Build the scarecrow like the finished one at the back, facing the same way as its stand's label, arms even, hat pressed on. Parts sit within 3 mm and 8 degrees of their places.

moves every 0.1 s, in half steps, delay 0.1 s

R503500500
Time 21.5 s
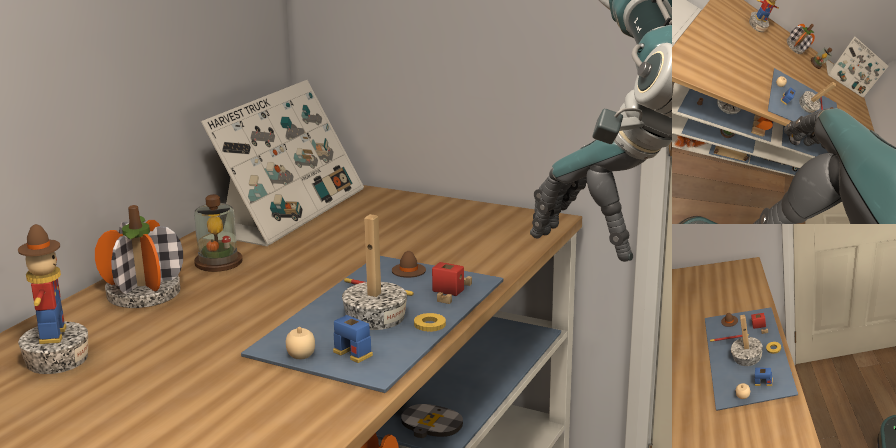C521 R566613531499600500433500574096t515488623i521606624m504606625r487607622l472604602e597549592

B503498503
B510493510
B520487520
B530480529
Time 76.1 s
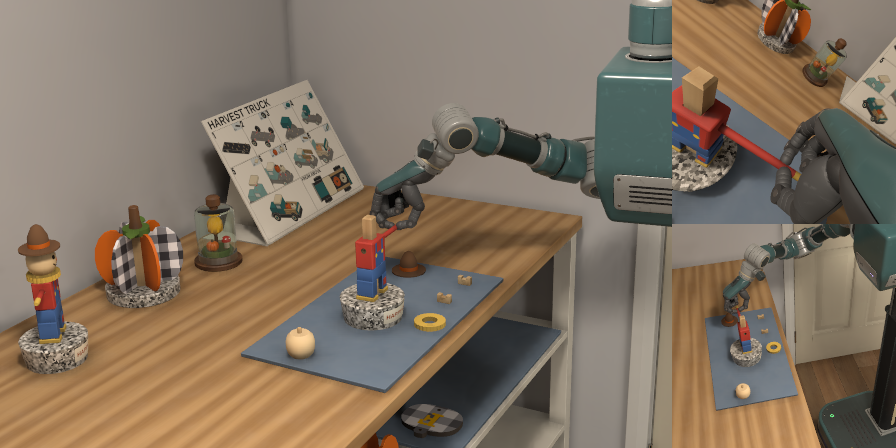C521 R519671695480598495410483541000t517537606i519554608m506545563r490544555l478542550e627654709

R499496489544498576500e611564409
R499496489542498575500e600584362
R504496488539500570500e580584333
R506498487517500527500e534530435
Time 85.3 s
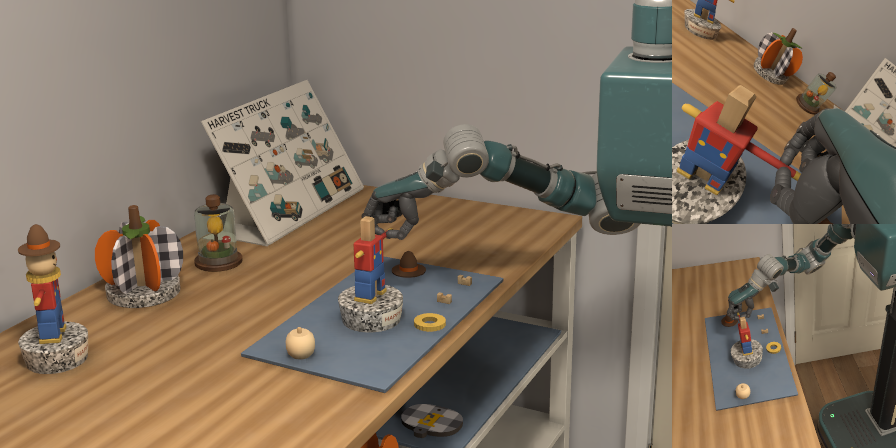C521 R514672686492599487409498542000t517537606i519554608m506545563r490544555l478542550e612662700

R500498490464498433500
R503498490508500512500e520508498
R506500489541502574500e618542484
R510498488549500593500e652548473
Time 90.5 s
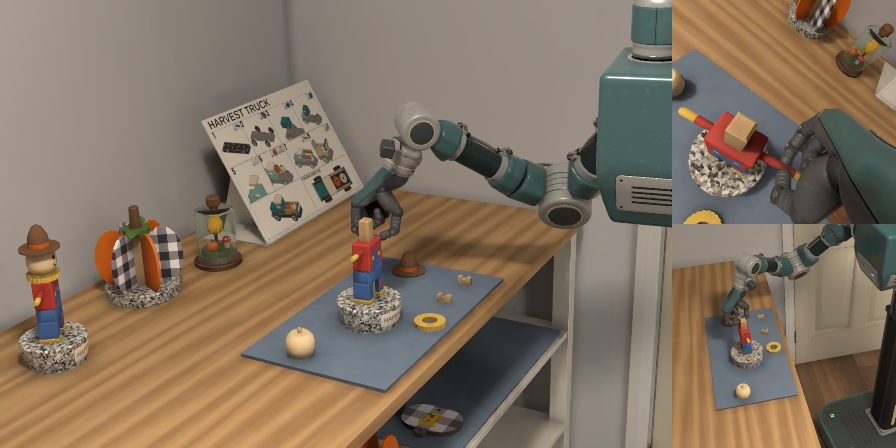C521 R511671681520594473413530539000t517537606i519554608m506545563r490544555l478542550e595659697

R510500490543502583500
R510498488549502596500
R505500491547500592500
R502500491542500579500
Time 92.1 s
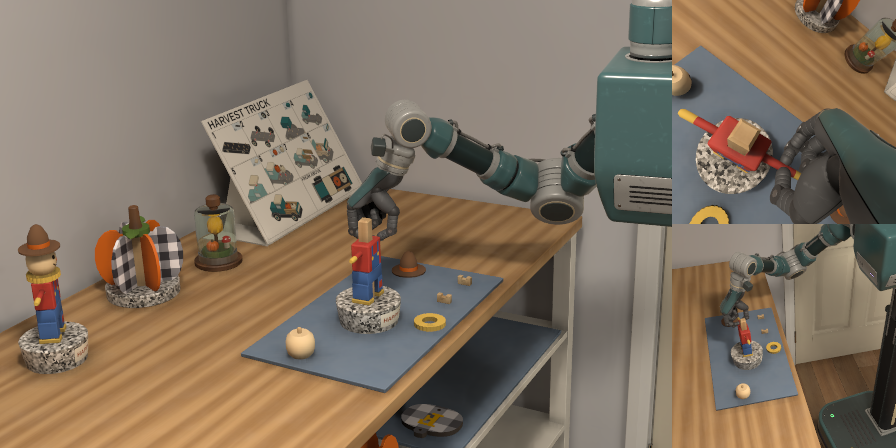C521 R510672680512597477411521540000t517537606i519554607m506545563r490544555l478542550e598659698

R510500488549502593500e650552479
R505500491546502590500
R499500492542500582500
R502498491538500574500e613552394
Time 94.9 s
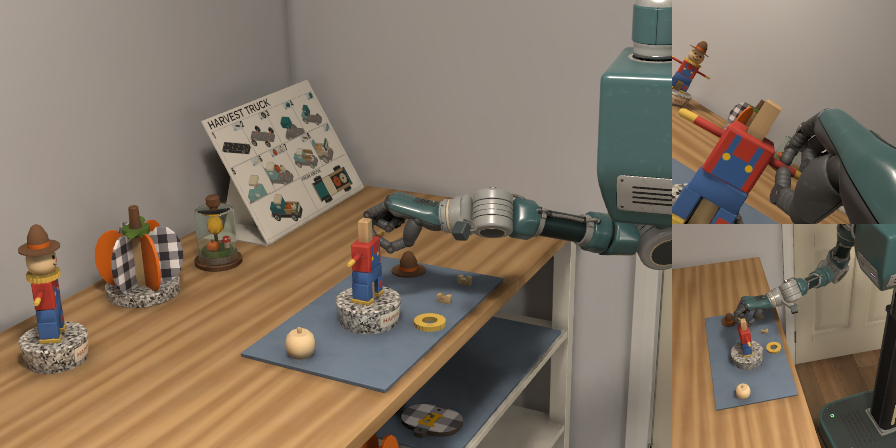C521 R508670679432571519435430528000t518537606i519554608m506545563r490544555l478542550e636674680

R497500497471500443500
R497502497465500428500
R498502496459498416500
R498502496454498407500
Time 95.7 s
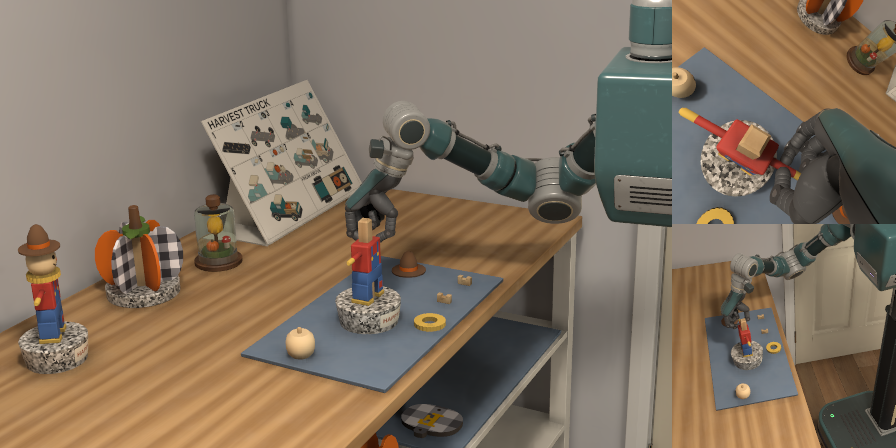C521 R509672678513596476411522540000t518537606i519554607m506545563r490544555l478542550e596658699

R513496490524500547500
hold
R497502497502500504500
hold
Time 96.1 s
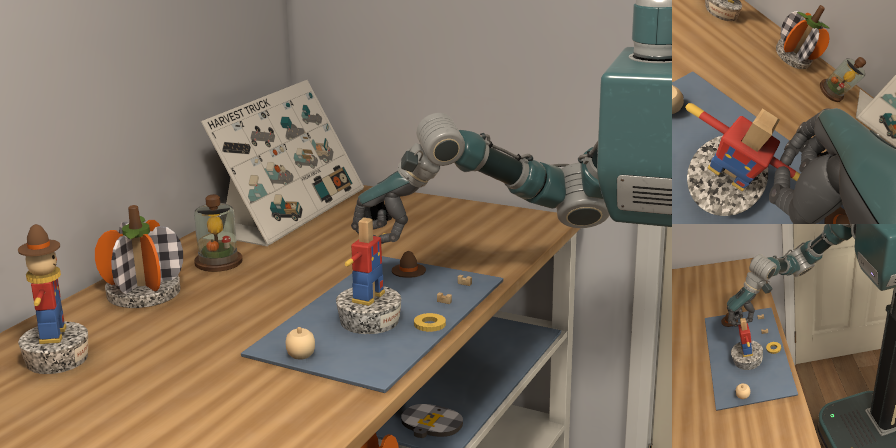C521 R510671678494599487409500541000t518537606i519554607m506545563r490544555l478542550e605661699

Rt501511495i504485487
Rt500502499i500497498
Rt500499500i500501500
Rt500499500i500501500
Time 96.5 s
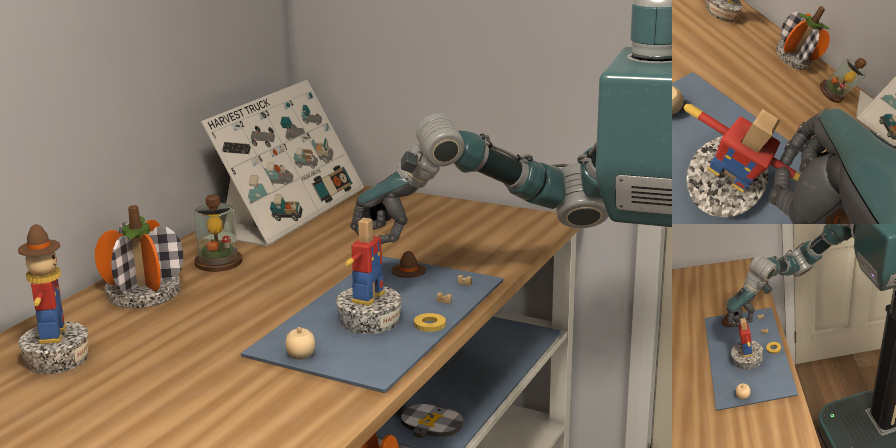C521 R510671678493599487409499541000t518536606i519555608m506545563r490544555l478542550e606661699

Rt501498501i500502500
Rt501497501i500502500
Rt500493501i499508500m500499503r500498502l500499502
Rt499493501i499509500m500499507r500499504l500499503
Rt499497499i499506500m500498507r500498507l501498506
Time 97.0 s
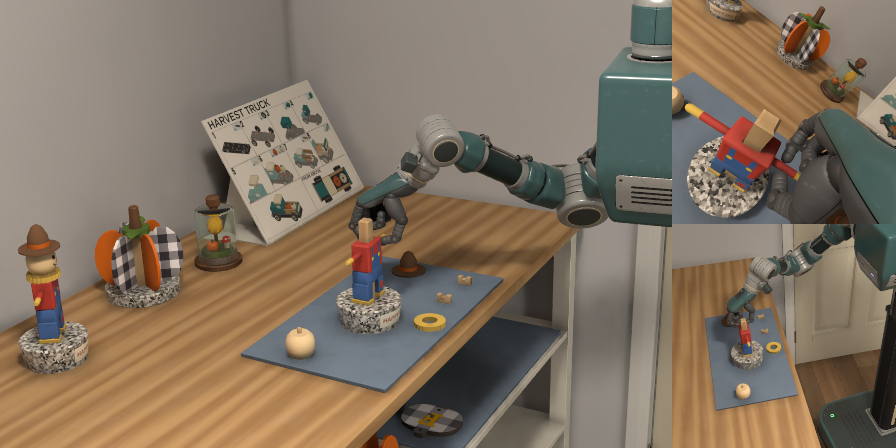C521 R510671678493599487409499541009t518529607i518562608m506544566r490542557l478541552e606661699

Rt499501499m500500506r500500504l500500504
Ri500499500m500500505r500499502l500500502
Rr500500502l500500502
hold
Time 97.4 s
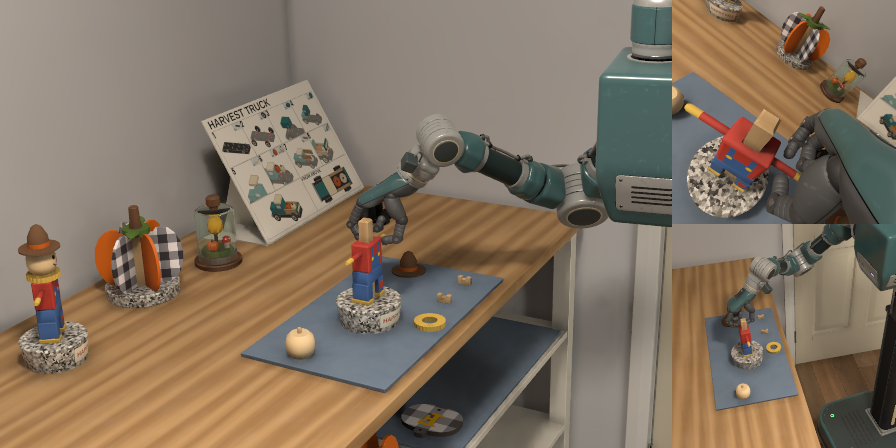C521 R510671678493599487409499541009t517530606i518564608m506543574r490541563l478540557e606661699

Rr500500502
Rr500500502l501500502
R503494500t500495500i499505500
R508482506500496500500t499489500i498510500r500499501
R514472514501490498500t498485502i498515501r500499501l500499501
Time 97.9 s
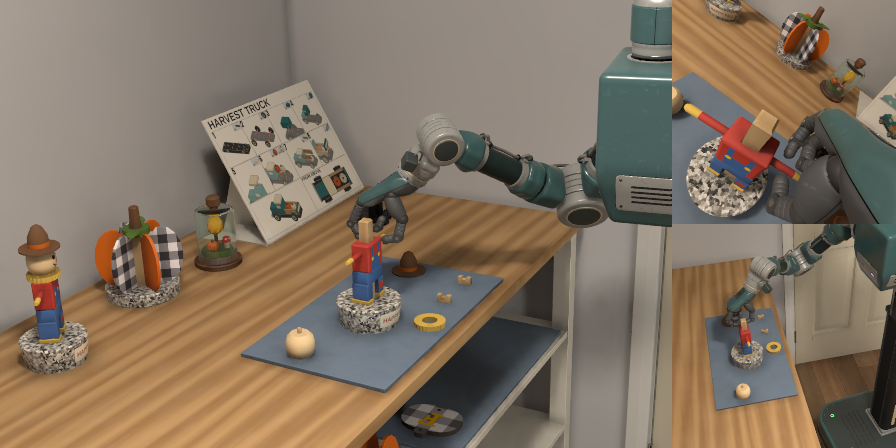C521 R510670678493599487408499540016t517525606i517568608m506543574r490541565l479540559e606660700

R520466516503480500500t497484510i498517510
R524466512503472500500t499485515i499517517
R527470508503468500500t502488514
R526472506503464500500t501493508
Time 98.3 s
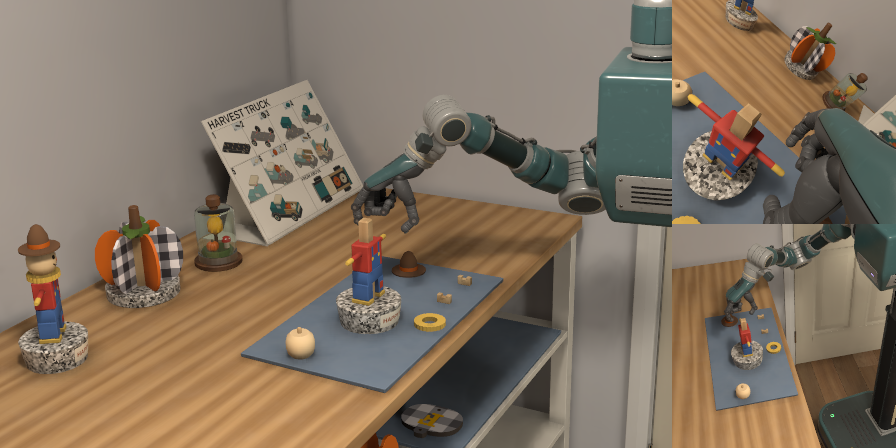C521 R515663682496599488403499522046t516506621i515591624m506543574r490540566l478539560e609655707

R527474501503462500500t501497503
R530478498503462500500t500499501
R532484495503464500500
R534494489503464500500t499500500
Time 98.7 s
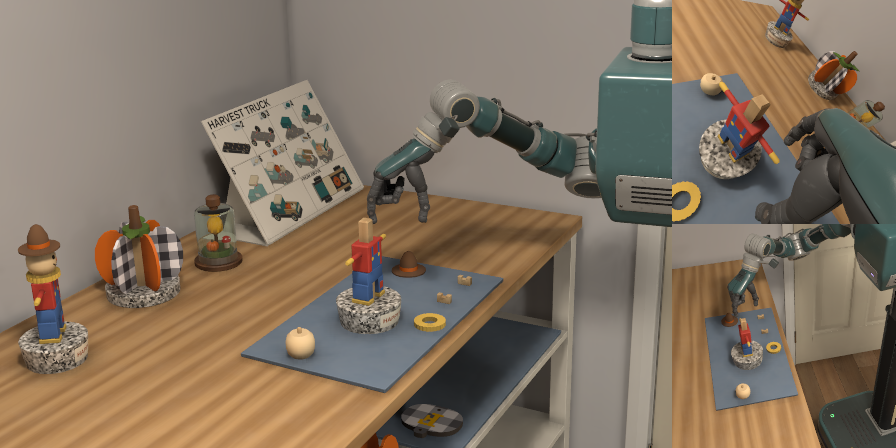C521 R521659682500599490400499495049t516503624i515590625m506543574r490540566l478539560e614650712

R532504482502462501500
R527512478502462501500t499500500
R523518475503464500500
R518524474503464500500
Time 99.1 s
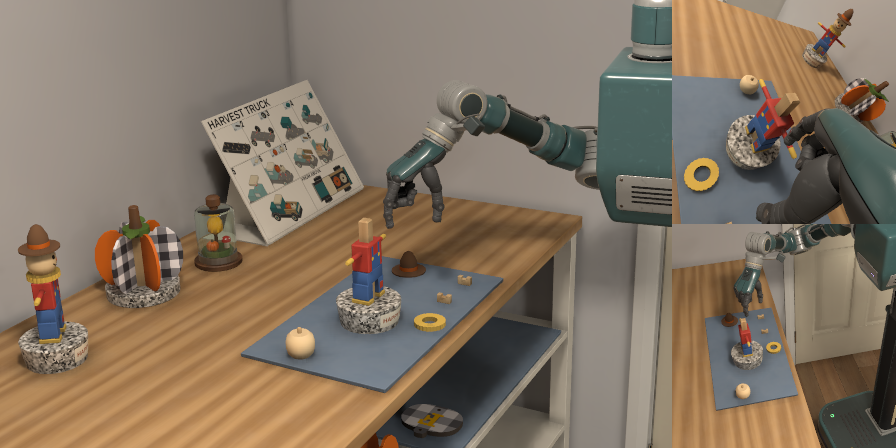C521 R527661679502600492405499467049t515503624i515590625m506543574r490540566l478539560e619648714

R514526476502462501500
R513528477502462501500
R510530478502464501500
R509530476502464501500
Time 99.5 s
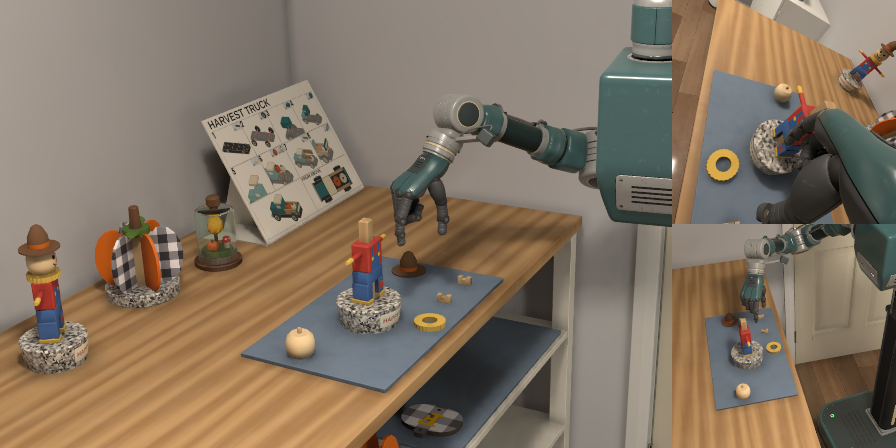C521 R530667674503600494418499443049t515503624i515590625m506543574r490540566l478539560e619649714

R507530475502464501500
R506530477503462503500
R505530478503462503500
R503530480503464503500
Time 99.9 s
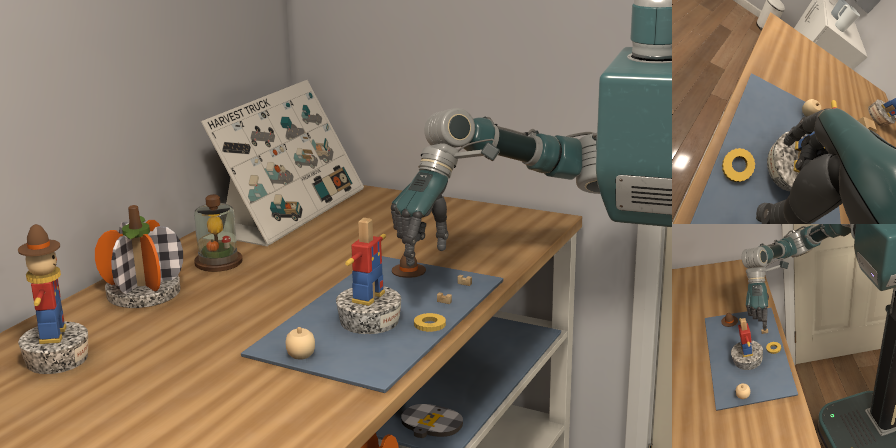C521 R531674670503600497437500422049t515503624i515590625m506543574r490540566l478539560e617650712

R503532480500464503500
R503532480500462503500
R503532480502462504500
R502532481502464504500
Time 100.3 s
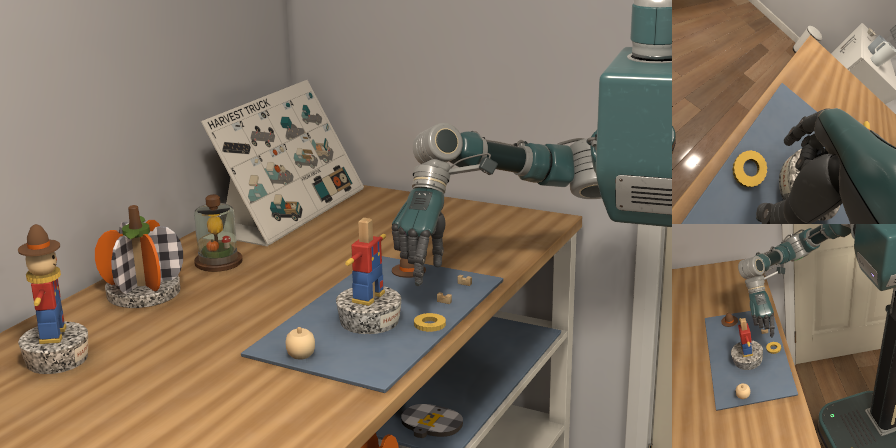C521 R531681666502600499461499408049t515503624i515590625m506543574r490540566l478539560e613652710

R502532481502464504500
R501534483502464501500
R501538483502468501500
R501540483500476503500
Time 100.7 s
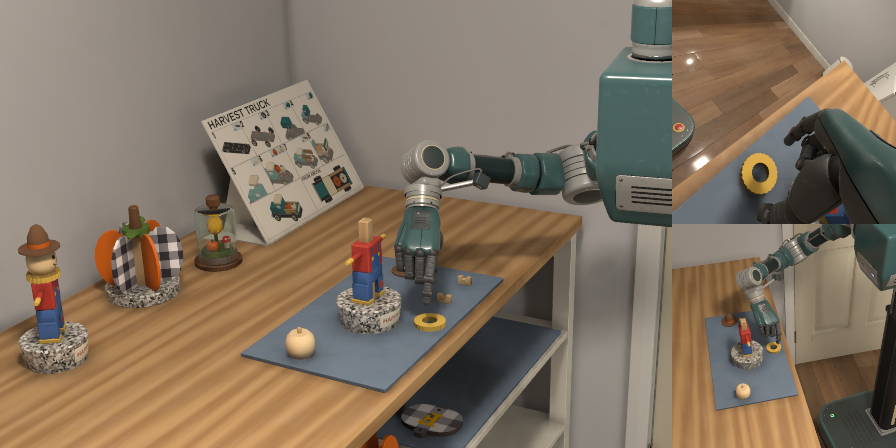C521 R531689663501600500486500401049t515503624i515590625m506543574r490540566l478539560e608654707

R500536487500486503500
R502528491500492500500
R501514496
hold
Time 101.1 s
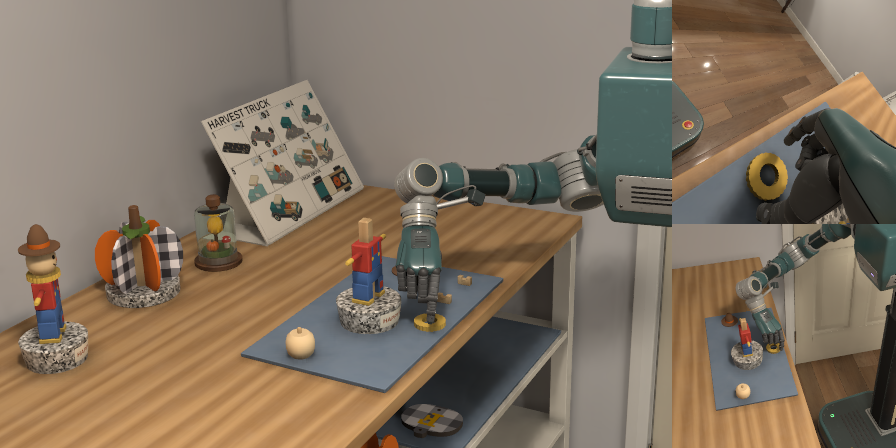C521 R531695661500600499493499400049t515503624i515590625m506543574r490540566l478539560e607656706

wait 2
Rt500499500i500502500m500500502
Rt500494500i503507500m499503518
Rt500489500i506511500m498518539
Rt500487499i506510500m500551546
Rt500491498i506508499m501554532
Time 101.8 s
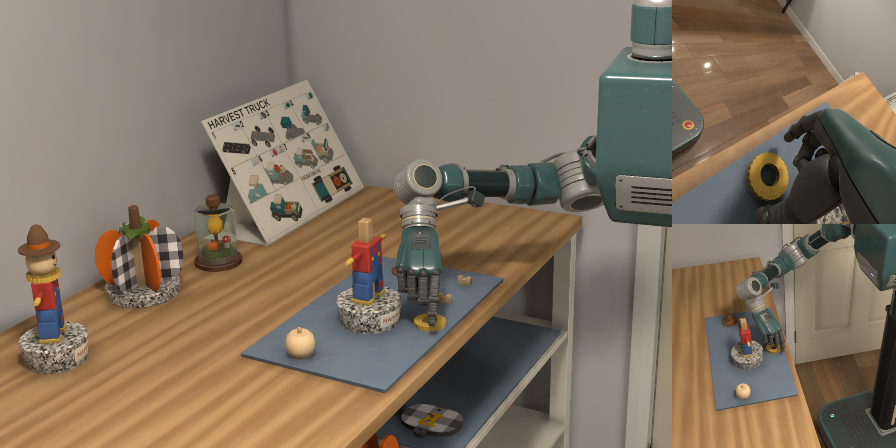C521 R531695661500600499493499400067t515495625i520600625m505552604r490540566l478539560e607656706

Ri503504499m502543511
Rm501521500
Rt500499500
Rm500503500
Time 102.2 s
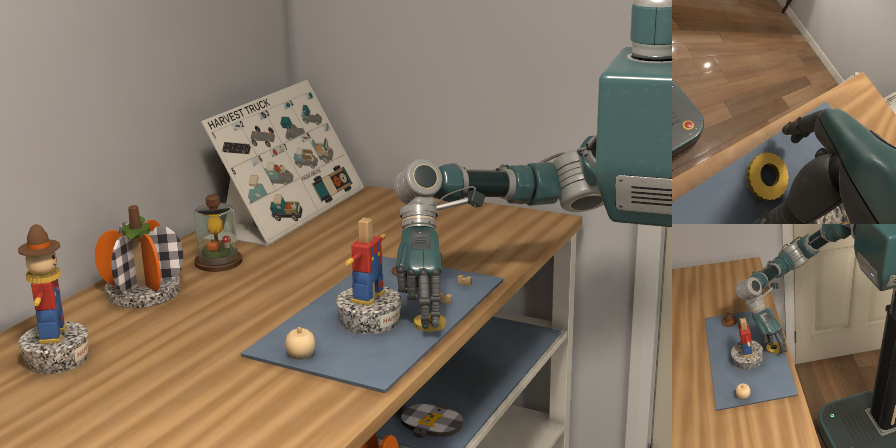C521 R531695661500600499493499400096t515488623i523603625m506605625r490540566l478539560e607656706

hold
hold
R500504497502500501500t500509501i500496500m500495500
R498508499t500515501i500491500m500490500
